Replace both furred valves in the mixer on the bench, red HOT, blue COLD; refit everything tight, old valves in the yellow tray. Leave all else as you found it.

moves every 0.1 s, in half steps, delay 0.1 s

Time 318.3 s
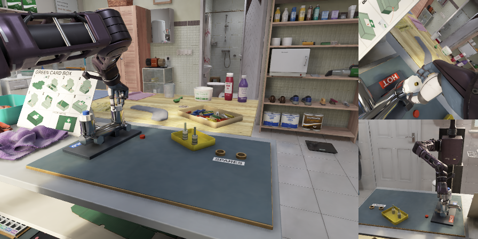C517 R438554469500600500518500598039t515511605i520564606m504561606r492535550l482534545e459491386

R496498499t501496500i500504500m500504500
R496490499t500492499i500509499m500511499r500500501l500499501
R498476498t499496499m501510499r500500503
R506464497t498505500i500495500m501495500r500499506l500498505
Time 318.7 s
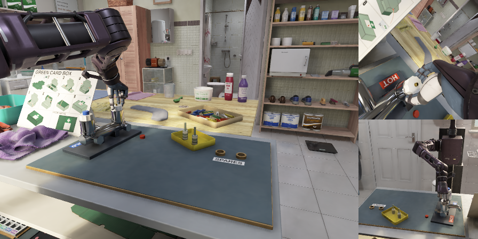C517 R438553469500600500517500598051t515506605i520571606m504569605r492535550l482534545e459491386

R517460493500502500500t498513500i500489500m501494500l500499505
R536474487500506500500t499505500i500499500m500499500
R561502478500512500500t500510499i499497499m500497499r500500499l500501500e530496478
R577538475500518500500t499500500m500499500r499500500l501500500e534512475
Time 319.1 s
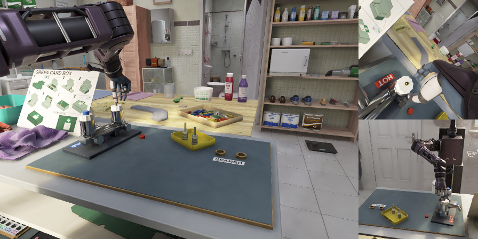C517 R444547467500600500521500598039t513515604i520566605m505566605r492534555l482533550e463488383

R579564475500520500500t500506499i499493499m500495499r500500499e532526478
R569584477500520500500t500501500i500497500m500497500r500500501l500500501
R555594481500520498500t500505499l500501500
R540596486500520498500t500499501l500500501
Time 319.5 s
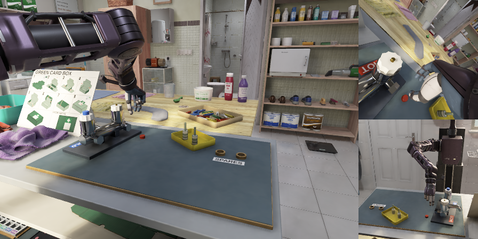C517 R458562463500600500534500594030t513519604i519561605m505562605r492534555l482533550e468494380

R527588491500518500500t500505500i500498500m500498500l500500499
R517572493500512500500t500498500i500501500m500501500l500499500
R509550494t500498500i500500501m500500501e493528507
R503528495502502498500
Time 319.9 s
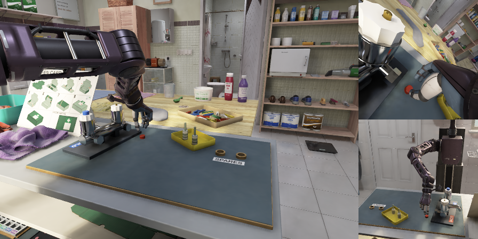C517 R463576462500600499542501591030t513519604i520561605m505562605r492534555l482532550e468503381

R500512498m500499500
R498502498
R498498498500500500500
Rl500501500
R498500500
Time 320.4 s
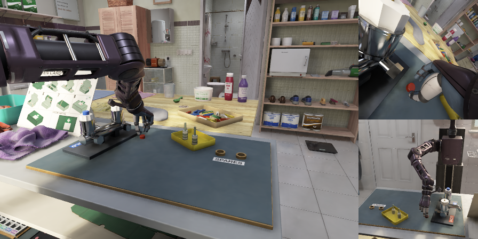C517 R463578461500600500542500591030t513518604i519561606m505561605r492534555l482532550e467504381

R496508499
R496518499t500505500i500493499m500495500
R498522498
R500522498i500494500m500495500
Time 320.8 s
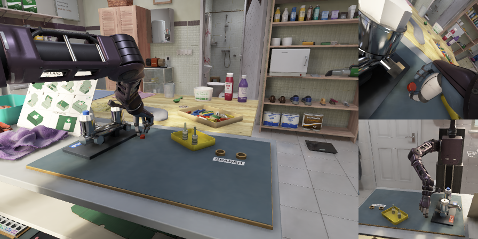C517 R463580461500600500542500591028t513519604i520559606m505560605r492534555l482533550e467505381

R498514498t500504500i500496500m500495500
R498506498t500504500i500495500m500495500
Rt500499500m500495500
Rt500503499i500499499m500499499
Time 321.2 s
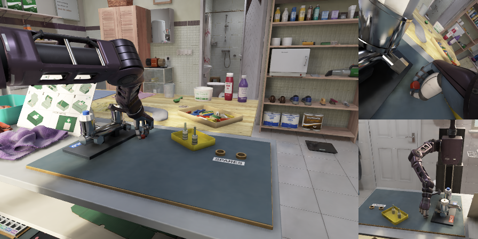C517 R463583461500600500542500591017t513523605i520552606m505553606r492534555l482533550e467507381

Rt501508498i500498499m500498499r500500498l501500499
Rt501514497i499496499m500497498l501500498
Rt501513497i499495499m500496498r500500497
Ri499494498m500494498l500500498
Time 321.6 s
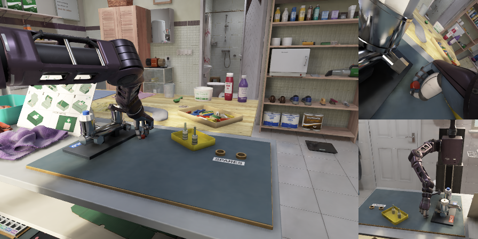C517 R463583461500600500542500591015t513525604i520552605m505553605r492534554l482533549e467507381

Ri499493498r500500498l500500498
R498490498r500500498
R498470498i499494498r500500498l500500498
R492440501500496500500
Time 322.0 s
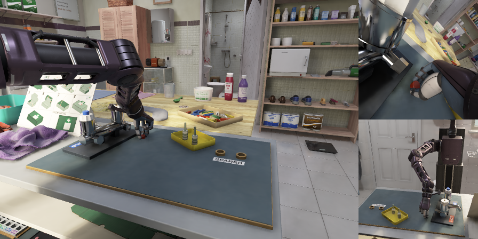C517 R463583461500600500542500591015t513525604i520551605m505553605r492533552l482533547e467507381

R484410503500490500500r500500498l500501498
R471390508500484500500e506430491
R459382510500480500500e499426494
R444386515500478500500r500501498l500501498
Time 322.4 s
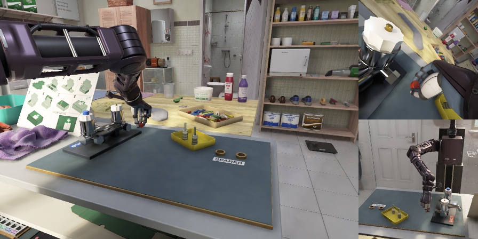C517 R460565462500600500536500593015t513525604i520551605m505553605r492533549l482534544e468494379

R428394520500478500500
R419414523500480500500
R413440525500482500500
R423472521500486500500r499501500
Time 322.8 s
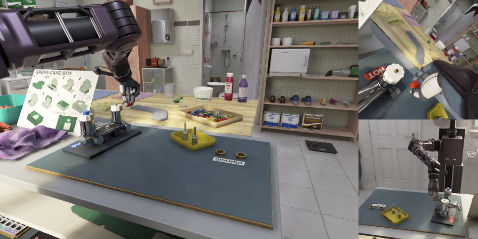C517 R447547466500600500522500597015t513525604i520551605m505553605r492534547l482535543e464486382

R444502515e470498522
R471514508
R488510502
Rr500501499
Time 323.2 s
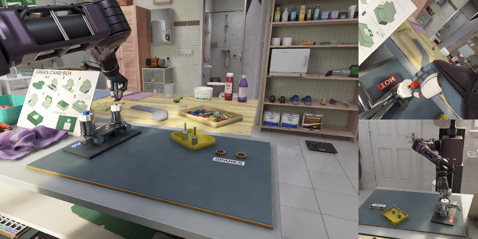C517 R438546469500600500518500598015t513525604i520551605m505553605r491535547l482535543e459486385

hold
hold
R496508499
R496516499
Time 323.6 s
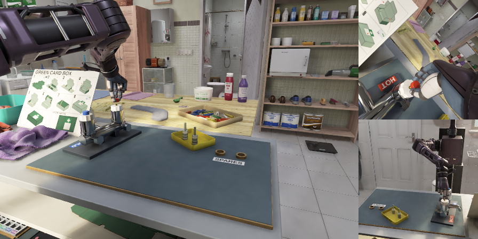C517 R437547469500600500518500598015t513525604i520551605m505553605r491536547l482535543e459487385

R496520499
R498516498
R498510498
hold
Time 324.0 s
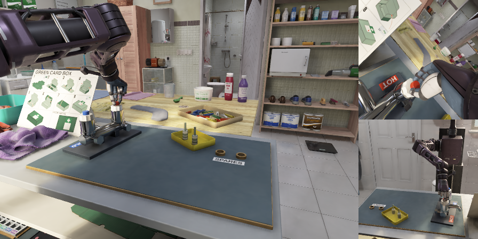C517 R437550469500600500518500598015t513524604i520551605m505553605r491536547l482535543e459488386

hold
Rt501509498i499496499m500495498
R498498498t500503499i500499499m500498499
Rt500499500i500501500m500501500
R498496498t500497500i500503500m500503500
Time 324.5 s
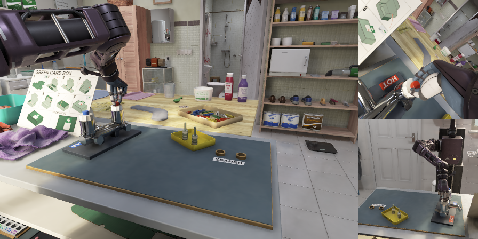C517 R437550469500600500518500598015t513524604i520552605m505553605r491536547l482535543e459488386

R497486496t500495500i500505500m500505500
R499476494t500508498i499497499m500496498r500498509l501498507
R499478496t502527491i498486496m499486495r500498507l501498506
Rt505541479i497478492m499479490r500500503l500499503
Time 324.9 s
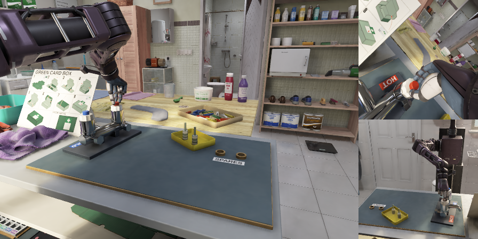C517 R437548469500600500518500598020t513522604i520555605m505556605r491535549l482534544e460487385

Rt505533479i497481491m499481490r500500498l500500498
Rt504519487m500488493r500500498
Rt503507496i495487493m500497499r500500498l501501498
Rt502508496i496487494m500496499r500500498l501501498
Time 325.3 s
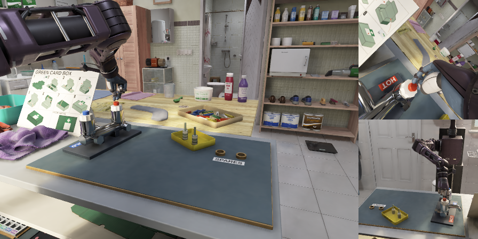C517 R437547469500600500518500598000t516555591i520542601m504535595r492534551l482533546e460487385

Rt500504499i496491497m500500503r500500498
Rt497476513i500511505m501513509r500500505l500499505
R498506498t498475513i502509504m500513508r500500505l500499505
R500514498t498477512i502507503m500512507r500500504
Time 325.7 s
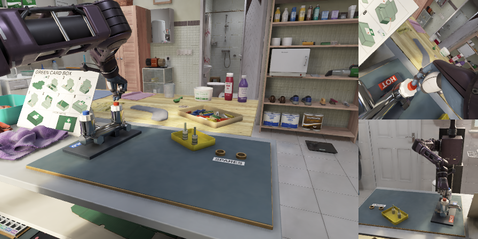C517 R437547469500600500518500598000t514554594i520541602m504536599r492534551l482534545e460487385

R500520498t498480509m500508504r500500502
R500524498i501505502l500500501
R502532498t497482506i501506503
R501536496i501507503
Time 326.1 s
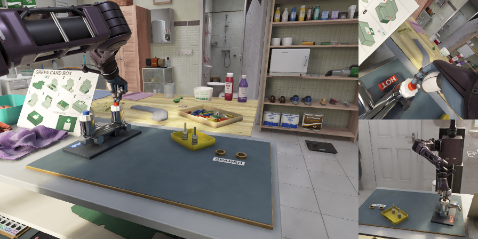C517 R437548469500600502518498598000t513548599i520543603m504542603r492534555l482533550e460488385

R501538496t497482506i502509504
R501538496494500499500t497482505i502510504
Ri502511505
Rt496482505i502512505
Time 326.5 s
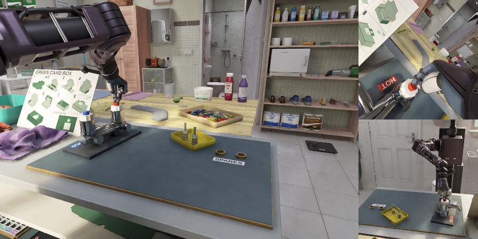C517 R437548469499600503518497598000t513547598i520542603m504541603r492534555l482533550e460488385

Ri503514505
R502534498i503516503
R500520502t496484505i503517503
R499510504i503519503
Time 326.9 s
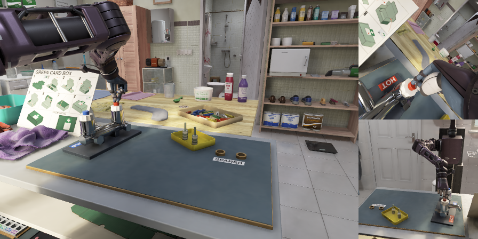C517 R437547468500600503518497598000t513545598i520543606m504540602r492534555l482533550e460488385

R497498507i503520503m500508504
R497494507t495472504i501531501m500520504e492488501
Rt495475502i498523496m500519502
Rt499485500i500506497m500513500
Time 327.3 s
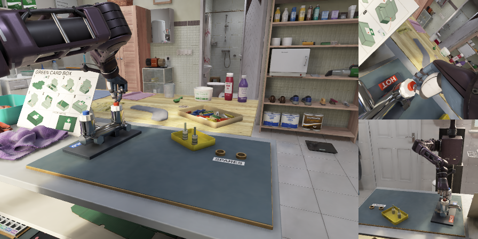C517 R438547469500600500518500598013t510530602i522562609m504549605r492534555l482533550e460487385

Rt501494501i501494498m501505500
Rt502499501i501492500
R498498498t502501501i500494500
Rt502501501i499497500
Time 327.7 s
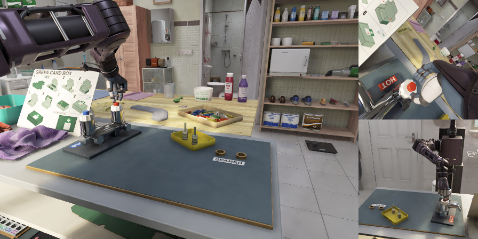C517 R437547469500600500518500598034t510516603i522564606m505562606r492534555l482533550e459487385

hold
R498506498t501503501i499491500m500494500
R498520498
R498526498i500490499m500494499
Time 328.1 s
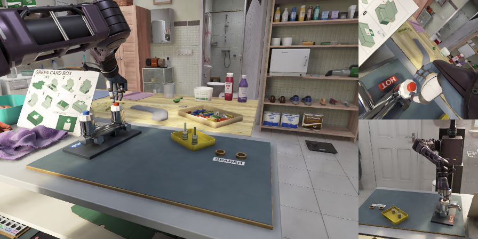C517 R437547469500600500518500598028t511518604i521558606m505559606r492534555l482533550e459487385

Rt501504501i499491499m500494500
Ri499492499m500494499
Rt501504500i499498499m500495500
Rt501506500m500499500
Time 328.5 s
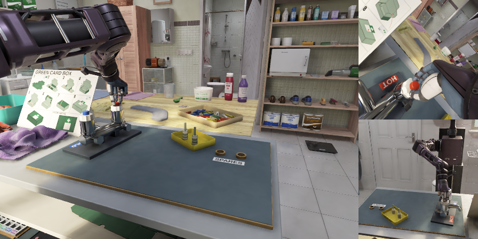C517 R437550469500600500518500598017t512521605i521551606m505552606r492534555l482533550e459488386

Rt501502500i499496499
Rt501506498i499493498m500496498r500500499l500500499
Rt501509497i498490497m500493497r500500497l500500498
R498502498t501512497i498489497m500492497l501500498
Rt501510498i498491498m500494498l501500498
Rt501508498i499493498m500496498r500500498l501500498
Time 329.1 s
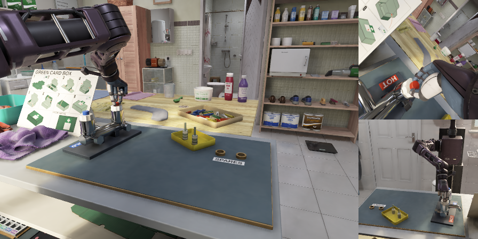C517 R437550469500600500518500598015t512523605i520551606m505551605r492534553l483533548e459488386

R497500496t500507498r500500498l500500498
R497498496t500505499i499494498m500497499r500500498l500500498
R497496496r500501498
R497494496t500504499m500498499l500501499
R497494496i499495498r500501500l500501500
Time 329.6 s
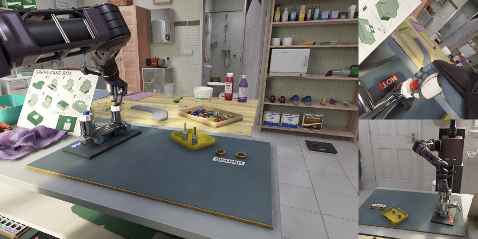C517 R437550469500600500518500598016t512523605i521551606m505552606r492534550l482533545e459488386

hold
Rt500503500i499495499m500497499r500500501l500500501
R498494498
Rr500500501
Rl500500501
Rt500502499i499497499m500499499
R497494496t500501500i500501500m500501500l500500499
Rt500498500i500503500m500502500r500500499l500500499
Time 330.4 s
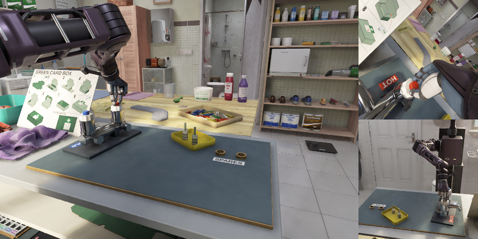C517 R437549469500600500518500598017t512522605i521551607m505552606r492535551l482534547e459488386

Rt500496500i500504500m500504500
R498488498t500498500i500501500m500501500
R498476498t500497500i500502500m500503500
R497454493t500487500i499516499m500513500r500500502l500500501
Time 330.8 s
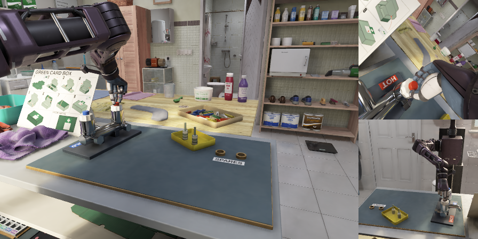C517 R438547469500600500518500598023t512519605i521555607m505556606r492535551l482534546e459487385

R495428483t501482499i499522498m500520499
R493416473t501486499l500500501e512448475
R492416469i499508499r500500502l500500501e511448473
R492432471t500498500l500500501e510458476
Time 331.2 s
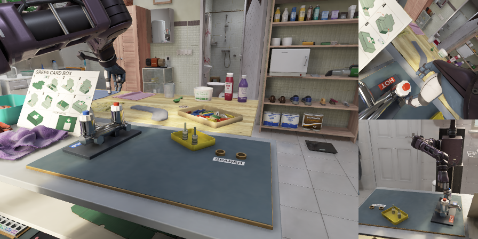C517 R437535466500600500518500598059t513504604i520575605m505574605r492535552l481534547e461481382

R494452477r500499503l501499503e508472480
R495472485
R494488491
hold
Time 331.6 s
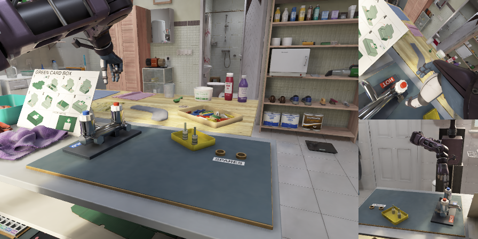C517 R436526462500600500518500598061t513502604i520576605m505576605r492534556l482533550e463474378

hold
hold
hold
hold
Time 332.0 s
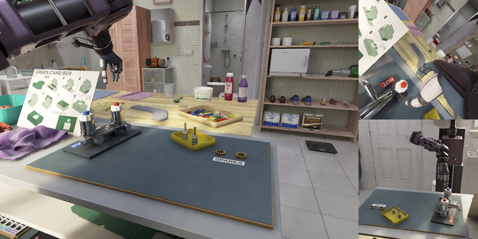C517 R436527462500600500518500598061t513502604i520576605m505576605r492534556l482533550e463474378

hold
hold
hold
hold
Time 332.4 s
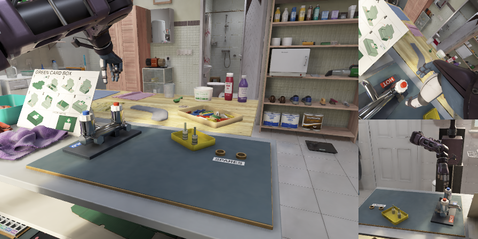C517 R436527462500600500518500598061t513502604i520576605m505576605r492534556l482533550e463474378

done
